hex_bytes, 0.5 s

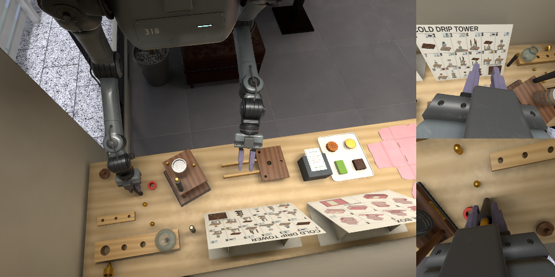R -324 1057 249, 4 97 -25, -99 0 -15, 25. L 136 807 269, -7 59 -80, -99 5 12, 26. Base. Camera 1164, 0 90 43, 100 0 0

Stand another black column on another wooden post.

80E6E432F80D8037C8E4E800800800800800800B80800800800
